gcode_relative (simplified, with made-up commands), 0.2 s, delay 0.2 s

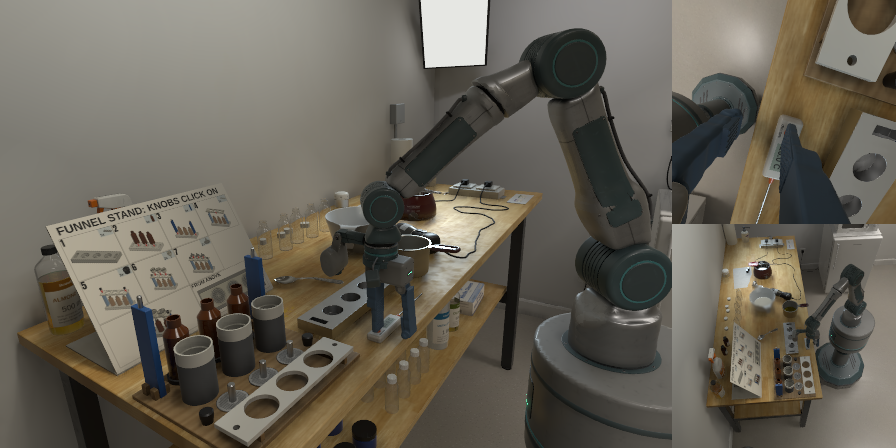R 428 244 33, 2 0 -100, 100 -5 2, 51. Base. Camera 85 952 484, 50 -81 -29, -86 -52 -4

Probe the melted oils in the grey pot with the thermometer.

G91 G1 X9.0 Y-11.4 Z0.4 A-0.1 B-2.7 C0.0 S51.2
